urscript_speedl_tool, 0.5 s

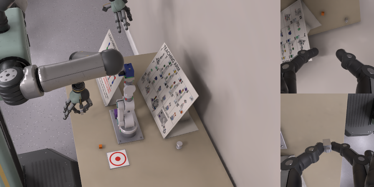R -248 1310 1183, 0 100 0, -95 0 -30, 6, tips 0 -13 143, 23 84 143, 0 11 146, -23 78 145. L -30 1108 1661, 52 85 -12, 23 0 97, 30, tips 0 25 145, 23 -101 131, 0 -23 146, -23 -102 129. Base. Camera 1432, 2 71 71, 100 -3 0

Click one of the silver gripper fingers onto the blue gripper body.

speedl(in_tool([0.056, -0.056, -0.264, 0.02, 0.01, 0.01]), a=5) # right
rq_move(255) # right
set_thumb([0.000, 0.000, 0.000]) # right
set_index([0.000, -0.009, 0.005]) # right
set_middle([0.000, 0.000, 0.000]) # right
set_ring([0.000, 0.000, 0.000]) # right
speedl(in_tool([0.000, 0.000, 0.000, 0.00, 0.00, 0.00]), a=5) # left
rq_move(193) # left
set_thumb([0.000, 0.000, 0.000]) # left
set_index([0.000, 0.000, 0.000]) # left
set_middle([0.000, 0.000, 0.000]) # left
set_ring([0.000, 0.000, 0.000]) # left
set_base([0.000, 0.000, 0.000])
